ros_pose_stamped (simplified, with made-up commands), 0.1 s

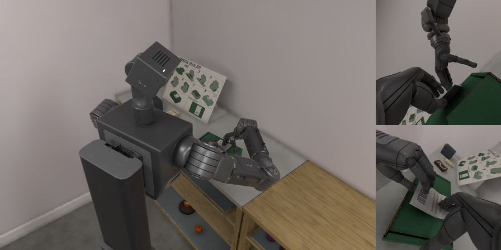R 542 -76 82, -8 -6 -99, 43 90 -9, 81, tips 12 -11 103, 18 88 105, 4 88 105, -10 90 102, -24 88 86. L 496 -20 92, 79 -4 -61, -60 14 -79, 10, tips 13 -27 104, 17 -49 105, 4 -50 105, -12 -45 102, -23 -48 92. Base. Camera -497 -552 1053, 66 46 -59, 57 -82 0
right_pose: {position: {x: 0.5422, y: -0.0764, z: 0.0819}, orientation: {x: -0.222, y: -0.974, z: 0.039, w: 0.034}}
right_gripper: {position: 0.0806}
right_thumb: {thumb_x: 0.0122, thumb_y: -0.0107, thumb_z: 0.1029}
right_index: {index_x: 0.0177, index_y: 0.0881, index_z: 0.1046}
right_middle: {middle_x: 0.0038, middle_y: 0.0882, middle_z: 0.1049}
right_ring: {ring_x: -0.0103, ring_y: 0.0902, ring_z: 0.1019}
right_little: {little_x: -0.0238, little_y: 0.0881, little_z: 0.0856}
left_pose: {position: {x: 0.4959, y: -0.0198, z: 0.0924}, orientation: {x: -0.581, y: 0.684, z: -0.301, w: 0.323}}
left_gripper: {position: 0.0097}
left_thumb: {thumb_x: 0.0128, thumb_y: -0.0272, thumb_z: 0.1044}
left_index: {index_x: 0.0174, index_y: -0.0493, index_z: 0.1046}
left_middle: {middle_x: 0.0036, middle_y: -0.0497, middle_z: 0.1049}
left_ring: {ring_x: -0.0120, ring_y: -0.0448, ring_z: 0.1015}
left_little: {little_x: -0.0230, little_y: -0.0483, little_z: 0.0918}
base: {forward: 0.0000, left: 0.0000, turn_left: 0.000}

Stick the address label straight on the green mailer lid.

right_pose: {position: {x: 0.5413, y: -0.0766, z: 0.0782}, orientation: {x: -0.221, y: -0.973, z: 0.046, w: 0.038}}
right_thumb: {thumb_x: 0.0122, thumb_y: -0.0110, thumb_z: 0.1036}
right_index: {index_x: 0.0178, index_y: 0.0893, index_z: 0.1045}
right_middle: {middle_x: 0.0043, middle_y: 0.0931, middle_z: 0.1050}
right_ring: {ring_x: -0.0103, ring_y: 0.0901, ring_z: 0.1019}
right_little: {little_x: -0.0238, little_y: 0.0883, little_z: 0.0857}
left_pose: {position: {x: 0.4955, y: -0.0197, z: 0.0926}, orientation: {x: -0.581, y: 0.684, z: -0.300, w: 0.322}}
left_gripper: {position: 0.0218}
left_thumb: {thumb_x: 0.0126, thumb_y: -0.0200, thumb_z: 0.1044}
left_index: {index_x: 0.0174, index_y: -0.0543, index_z: 0.1055}
left_middle: {middle_x: 0.0036, middle_y: -0.0541, middle_z: 0.1050}
left_ring: {ring_x: -0.0120, ring_y: -0.0538, ring_z: 0.1015}
left_little: {little_x: -0.0229, little_y: -0.0558, little_z: 0.0917}
